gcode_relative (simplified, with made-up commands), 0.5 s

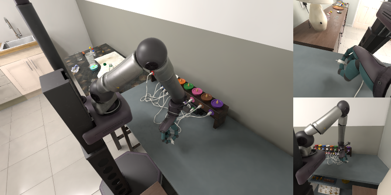R 242 -278 96, -7 -45 -89, -99 16 0, 1, tips 18 35 106, 19 58 108, 6 45 63, -10 42 56, -22 41 51. Base. Camera -40 -634 801, 35 67 -65, 82 -55 -13

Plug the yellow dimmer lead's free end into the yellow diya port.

G91 G1 X28.6 Y93.2 Z15.0 A0.1 B0.0 C16.4 S0.0
